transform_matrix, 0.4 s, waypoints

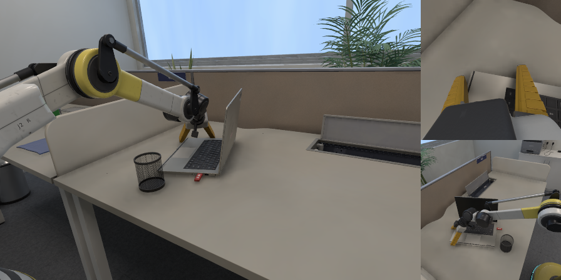R 918 209 11, 47 44 -76, 68 -74 0, 111. Camera 60 -511 407, 75 57 -34, 58 -81 -8
matrix: 0.565 0.677 0.472 0.918 0.516 -0.736 0.439 0.209 0.644 -0.005 -0.765 0.011; gripper: 0.111

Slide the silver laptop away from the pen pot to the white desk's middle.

matrix: 0.648 0.533 0.544 0.922 0.409 -0.846 0.341 0.146 0.642 0.002 -0.766 0.009
